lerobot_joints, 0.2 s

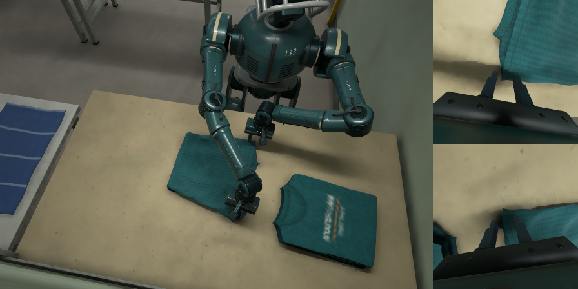R joints 87 -7 -108 34 -89 74 49, 632 -21 853, 19 -11 -98, -12 -99 9, 35. L joints 97 16 -111 120 -97 67 103, 312 2 858, 4 -7 -100, -3 -100 7, 35. Torso joints 364. Base. Camera 934 -40 1934, -47 -9 -88, -20 98 1
{"right_j1.pos": 86.9, "right_j2.pos": -7.1, "right_j3.pos": -108.3, "right_j4.pos": 33.7, "right_j5.pos": -89.0, "right_j6.pos": 73.6, "right_j7.pos": 49.4, "right_grip.pos": 32, "left_j1.pos": 96.6, "left_j2.pos": 15.9, "left_j3.pos": -110.7, "left_j4.pos": 120.1, "left_j5.pos": -97.3, "left_j6.pos": 67.0, "left_j7.pos": 103.3, "left_grip.pos": 32, "t1.pos": 363.9, "forward.pos": 0.0, "left.pos": 0.0, "turn_left.pos": 0.0}

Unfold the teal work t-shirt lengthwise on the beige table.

{"right_j1.pos": 85.7, "right_j2.pos": -8.7, "right_j3.pos": -108.4, "right_j4.pos": 30.5, "right_j5.pos": -89.1, "right_j6.pos": 73.1, "right_j7.pos": 50.7, "right_grip.pos": 32, "left_j1.pos": 96.0, "left_j2.pos": 13.7, "left_j3.pos": -111.3, "left_j4.pos": 119.8, "left_j5.pos": -97.9, "left_j6.pos": 68.2, "left_j7.pos": 107.4, "left_grip.pos": 32, "t1.pos": 363.9, "forward.pos": -0.1, "left.pos": 0.0, "turn_left.pos": 0.0}
